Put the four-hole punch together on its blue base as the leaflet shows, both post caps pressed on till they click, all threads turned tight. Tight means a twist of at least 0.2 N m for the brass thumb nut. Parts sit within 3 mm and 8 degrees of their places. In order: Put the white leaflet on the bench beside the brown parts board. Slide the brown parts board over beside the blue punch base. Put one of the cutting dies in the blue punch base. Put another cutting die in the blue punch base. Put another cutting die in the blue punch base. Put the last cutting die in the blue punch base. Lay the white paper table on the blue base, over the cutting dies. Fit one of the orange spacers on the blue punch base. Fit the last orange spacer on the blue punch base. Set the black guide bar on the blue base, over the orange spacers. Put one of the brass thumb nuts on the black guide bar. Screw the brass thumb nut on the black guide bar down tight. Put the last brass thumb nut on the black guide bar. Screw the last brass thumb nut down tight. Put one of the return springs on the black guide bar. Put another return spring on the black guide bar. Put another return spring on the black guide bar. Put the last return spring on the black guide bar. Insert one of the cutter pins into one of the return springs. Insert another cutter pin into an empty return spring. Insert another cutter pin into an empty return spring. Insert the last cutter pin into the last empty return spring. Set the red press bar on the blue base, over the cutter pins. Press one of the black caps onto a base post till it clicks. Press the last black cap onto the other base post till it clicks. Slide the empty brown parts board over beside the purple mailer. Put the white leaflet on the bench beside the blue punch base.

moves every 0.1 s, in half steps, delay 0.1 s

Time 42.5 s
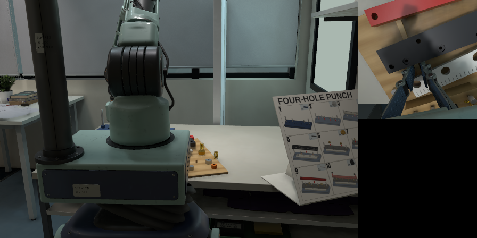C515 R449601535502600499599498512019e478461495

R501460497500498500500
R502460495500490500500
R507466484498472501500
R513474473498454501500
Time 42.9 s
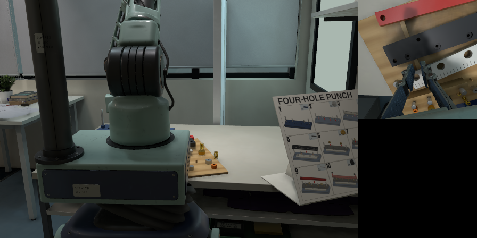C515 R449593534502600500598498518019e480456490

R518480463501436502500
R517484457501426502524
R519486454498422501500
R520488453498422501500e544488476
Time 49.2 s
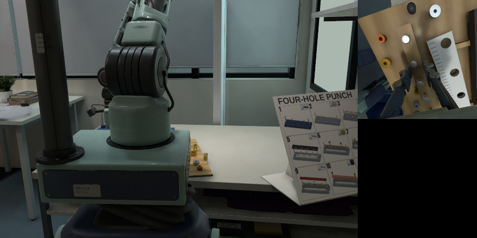C515 R450600513504600499492501600030e489457491

R468498510501510504500
R468498510501510504500
R466498513501510504500
R468496512501510504500
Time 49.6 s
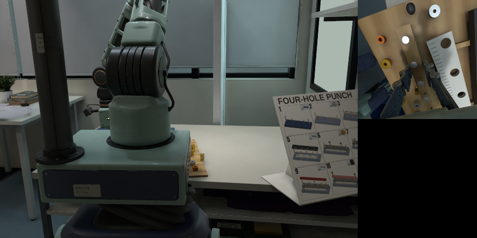C515 R445600515505600499497501600031e486459493

R470496512502510506500
R470498512500510504500
R470498512500510504500
R468498510501510504500
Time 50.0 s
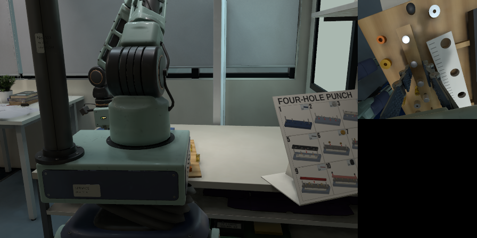C515 R441600516504600499502501600031e484460494

R468498512501510504500
R468498512501510504500
R471498513501512504500
R469498514
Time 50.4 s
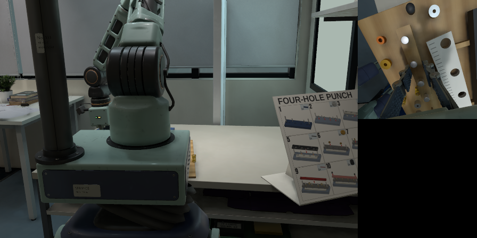C515 R438600518504600499505501600031e482461495

R469498514502510506500
R467498515502512506500
R469498514500512506500
R470498516501510504500
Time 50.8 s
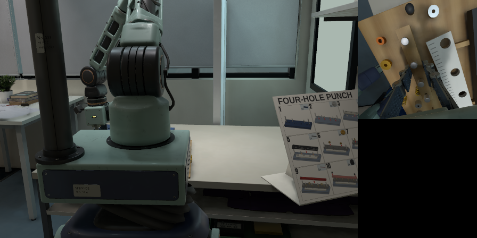C515 R433600520504600499511501599031e480462496

R470498516501510504500
R470498516501510504500
R470498516501510504500
R470498516501510504500
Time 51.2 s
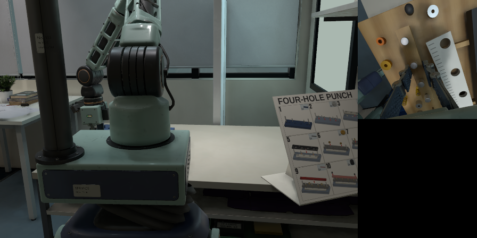C515 R430600523504600498516501599031e478464498

R471498518502510506500
R472498517502510506500
R472498517501510504500
R474498516501510504500
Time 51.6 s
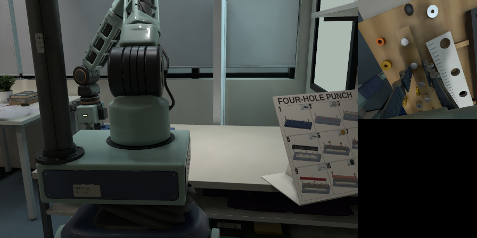C515 R426600525504600498520501598031e475466499

R477498513501510504500
R482498509
hold
hold
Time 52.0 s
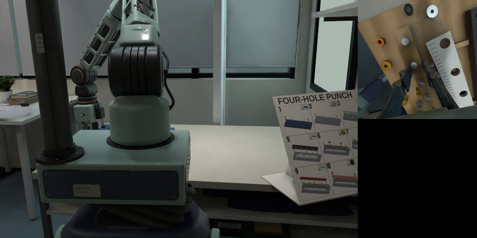C515 R424600527504600498523501597031e474467500

hold
R493500503501502502500
R498500501500500500512
R500500500
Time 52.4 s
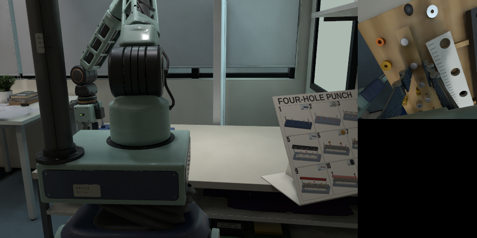C515 R424600527504600498523501597031e474467500

hold
hold
hold
hold
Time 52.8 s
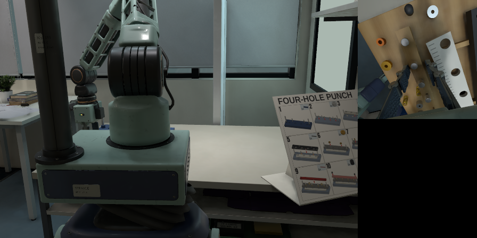C515 R424600527504600498523501597044e474467500

R500486500e510496498
R500468500
R502450499
R506440498498504501500
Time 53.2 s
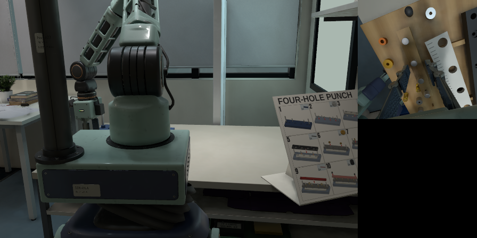C515 R424595527504600498523501597044e476465499

R529436497498518501500
R556438495500532500500
R579438493500546500500
R591440490501554502540
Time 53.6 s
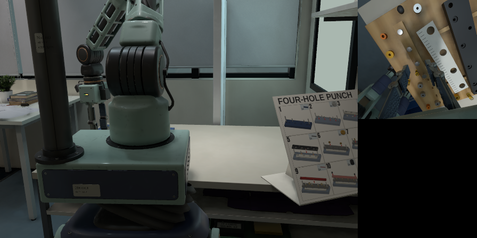C515 R432581527503600498539501592044e482456490

R597444490501556502540
R600446491500558500540
R601448490500560500540e532460427
R601450490500558500530
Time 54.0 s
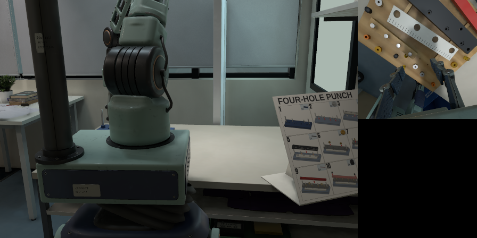C515 R454569525501600498574501567077e491443474

R605452489500560500500
R605454489500560500500
R605456489499560498500
R603458490499560498500
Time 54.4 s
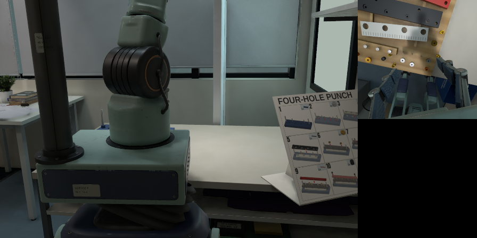C515 R476559523499600499596501528100e494436458

R604460492501562497500
R601464490501558497500
R589474491501550497500
R571484494500540500500
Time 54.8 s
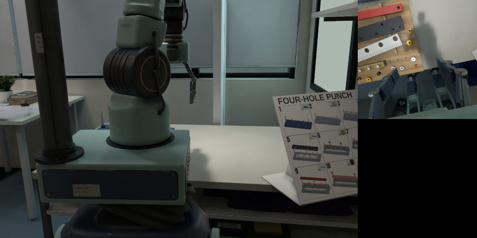C515 R499550521499600500598501482100e493433448

R548496496499528498500
R527504498499516498500
R510506498
hold
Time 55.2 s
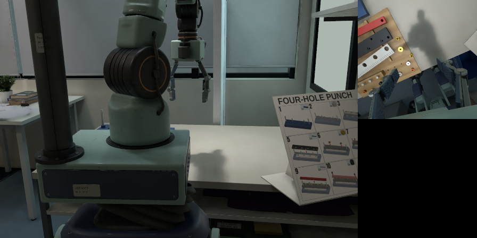C515 R508550520499600500594501465100e495433447

hold
hold
hold
hold
B500501499
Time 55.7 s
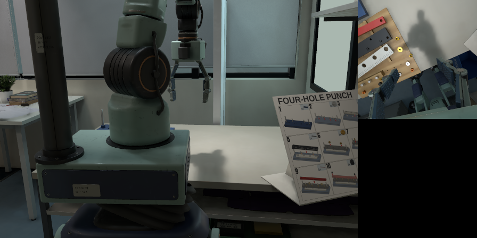C515 R508550520500600500594500465100e495433447

R500500500500502500500 B499503498
B499505497
B499506496
B498508495
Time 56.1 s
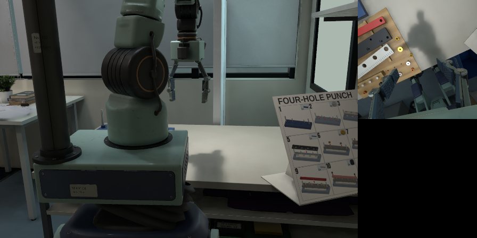C515 R507550519500600500593500463100e494433447

B498509493
B497511492
B497513491
B497515490
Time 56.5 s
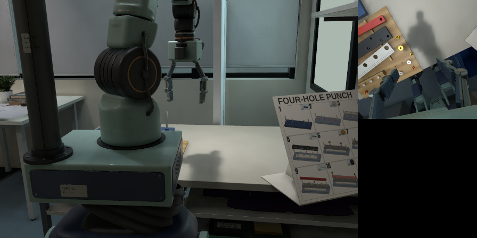C515 R505550518500600500592500461100e490433446

B497516488
B496518487
B495520486
B495521486
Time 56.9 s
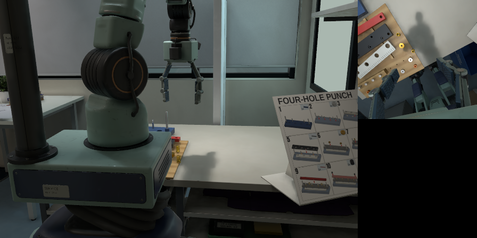C515 R502550517500600500591500459100e484433445

B495522485
B495524483
B495526481
B495527481
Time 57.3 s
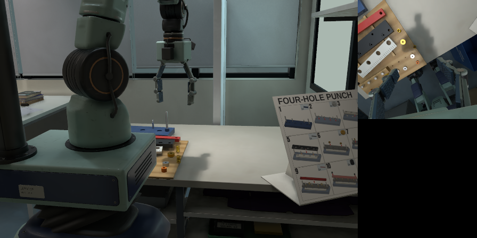C515 R496550514500600500589500454100e476433443

B494528481
B493529479
B493530478
B493532477
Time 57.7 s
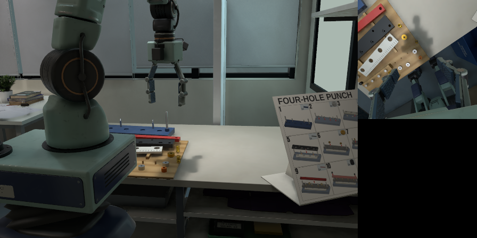C515 R489550511500600500586500448100e465433442

B494533477
B493534476
B493535476
B492535475
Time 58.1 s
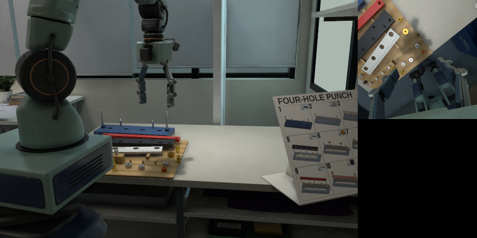C515 R481550508500600500582500442100e452433441

B492536474
B492538473
B492538473
B492539473
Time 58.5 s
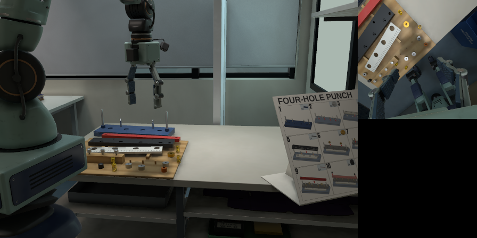C515 R471550506500600500577500436100e438433441

B492539473
B492540472
B492541471
B492541471
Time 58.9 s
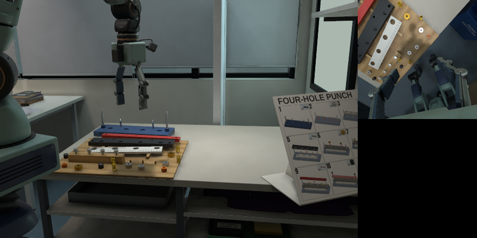C515 R462550504500600500571500430100e422433443

B492540472
B491541471
B491541471
B492541471
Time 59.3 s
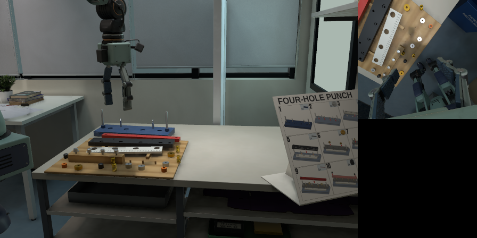C515 R451550503500600500565500424100e407433446

B492541471
B491542471
B491542471
B492540471
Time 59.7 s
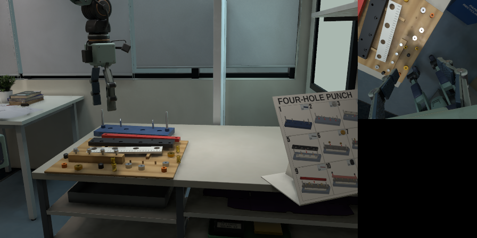C515 R442550504500600500559500419100e391433450

B492540471
B492540471
B492539473
B492539473
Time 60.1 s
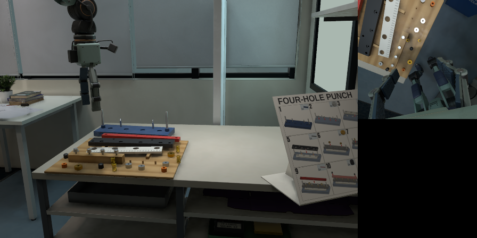C515 R430550505500600500550500414100e376433455

B492538473
B492538473
B492537474
B492536475
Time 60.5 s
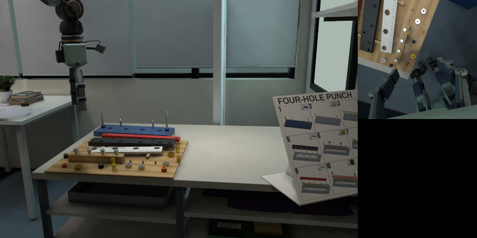C515 R420550506500600500543500410100e363433462

B493535475
B493534476
B493533477
B493531478
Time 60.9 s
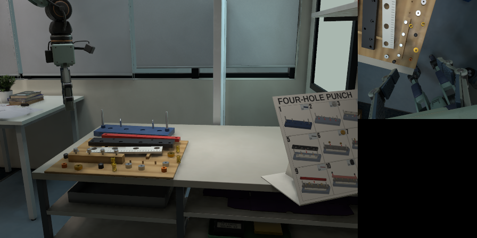C515 R412550509500600500536500407100e350433469

B494531478
B494530479
B494528480
B494527481
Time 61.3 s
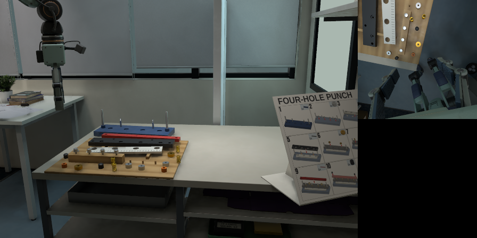C515 R405550511500600500531500405100e341433476

B494525482
B495524483
B495523484
B495521485
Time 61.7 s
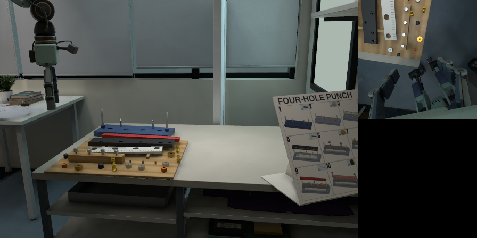C515 R398550514500600500525500403100e332433482

B496520486
B496518487
B496516488
B497514490
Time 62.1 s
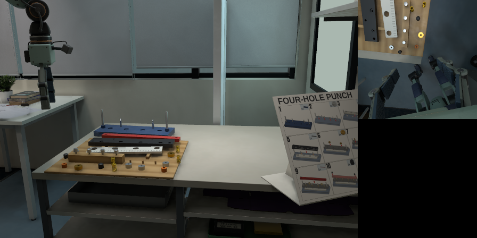C515 R394550516500600500521500402100e326433487

B497513491
B497512492
B498510493
B499508494
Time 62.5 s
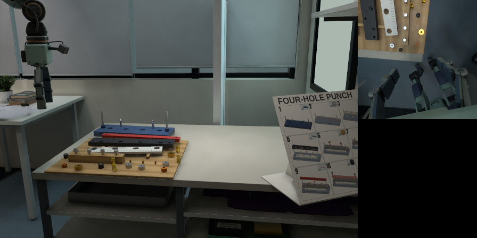C515 R391550517500600500518500402100e322433490

B499506496
B499504497
B499503498
hold
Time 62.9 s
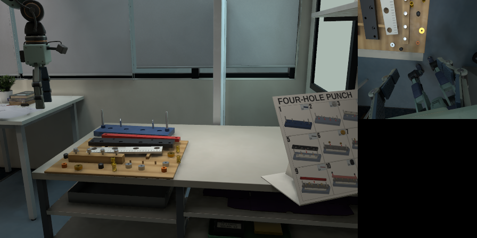C515 R390550518500600500517500401100e321433492

B501503498
B504506495
B506510492
R501500502 B508515489
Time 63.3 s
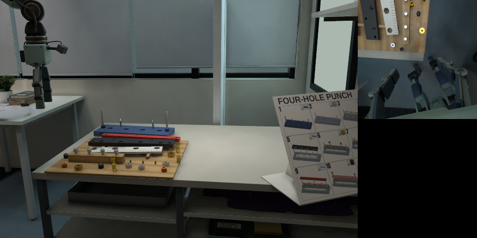C515 R390550519500600500516500401100e321433493

B511519485
B513522482
B515526480
B517529478
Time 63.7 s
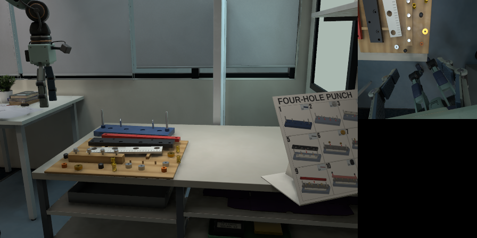C515 R392550524500600500511500401100e321433501

B518531476
B520533474
B521535472
B522536471
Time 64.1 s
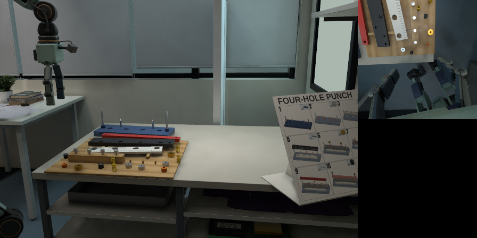C515 R395550532500600500504500400100e323433514

B522537470
B522537471
B522537471
B522536471
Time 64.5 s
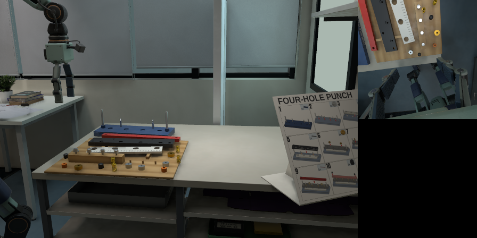C515 R400550540500600500496500400100e327433529

B521536472
B520534473
B519532475
B518529477
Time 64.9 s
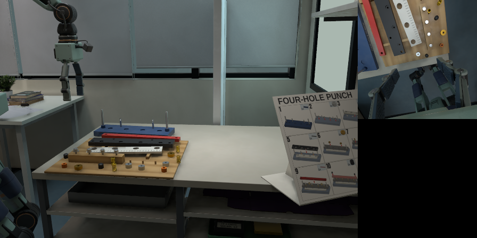C515 R406550549500600500487500401100e332433544

B516527479
B513524481
B511520484
B509516487
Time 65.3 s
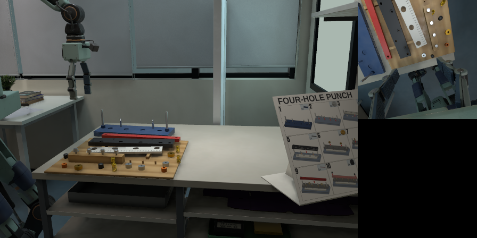C515 R410550555500600500481500402100e336433554

B507512491
B505508494
hold
hold
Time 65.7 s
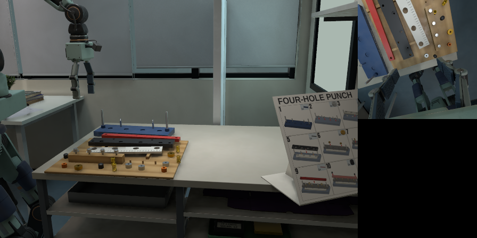C515 R412550557500600500478500402100e338433559

hold
hold
hold
R497512497501502502460
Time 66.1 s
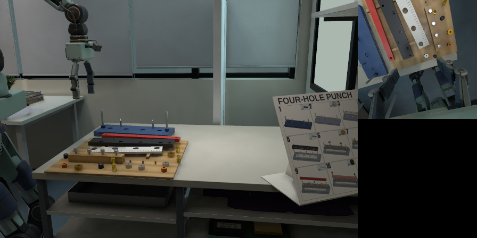C515 R412550557500600500478500402100e338433559

R493530494502506506460
R489556489502512510460
R485578484503518514460
R481592479506522515462
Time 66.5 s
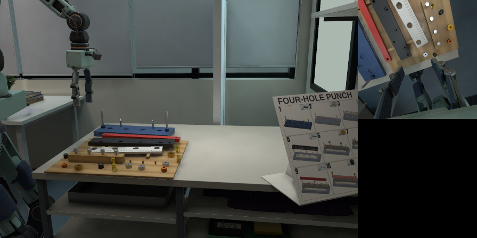C515 R410559555495600502472500404067e343435556

R481598478506524515500
R479598478506522515500
R479594480508520514500
R483580483507518512500
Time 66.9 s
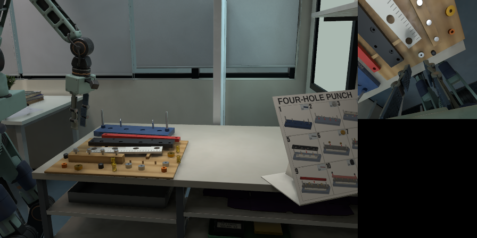C515 R407577551485599507458500409036e358444546

R486564486504514509500
R490542491501510504500e522528474
R494526496501506502500
R497512499
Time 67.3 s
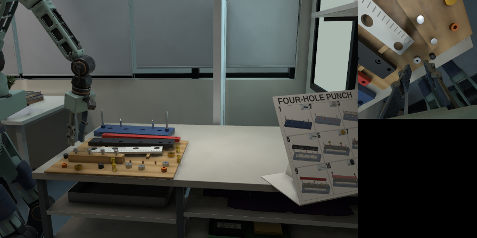C515 R404592548479597514447500415036e367453539

hold
hold
hold
hold
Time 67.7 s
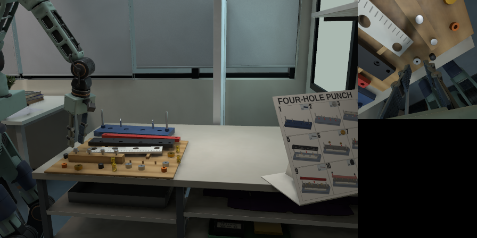C515 R404593548478597514447500415036e368454538

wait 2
R498510501502500499500
R494522502
R493530503
R493530505
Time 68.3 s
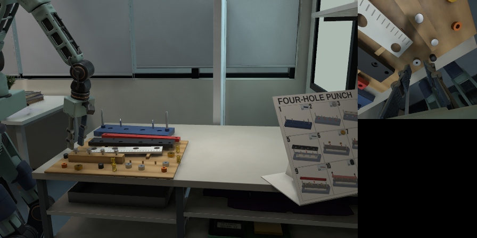C515 R403596548479597515447501415036e369455537

R494522502
R498514501
R498506501
hold
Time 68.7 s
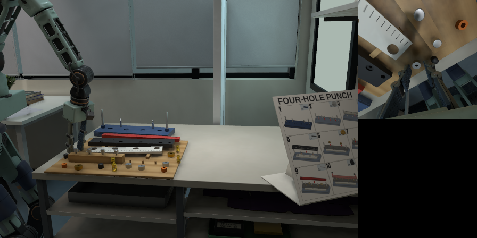C515 R402600549479597515447501415036e372458536

R500500500
R502500499500498500465
hold
hold
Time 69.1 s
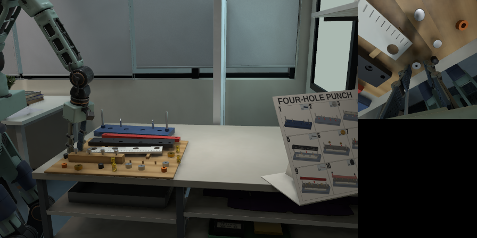C515 R402600548479597514448501415031e372458536

hold
hold
hold
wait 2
R500484500
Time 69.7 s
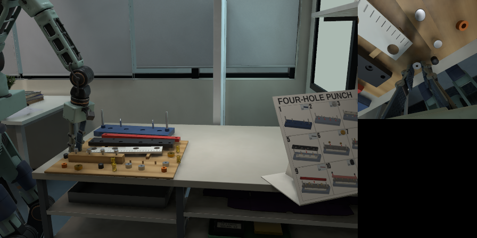C515 R402600549479597514448501415021e372458536

R501466502
R501454504500502500500
R508452510500506500500
R529460531501516502500
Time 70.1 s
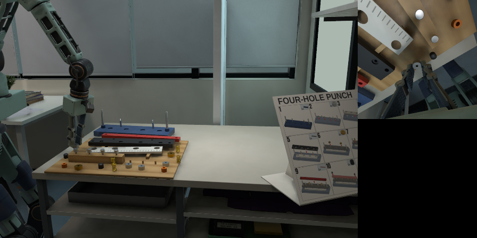C515 R402593549479597514447501415021e368454538

R554470556501528502500
R571482573501536502500
R577488582500540500500
R581492586501542497500
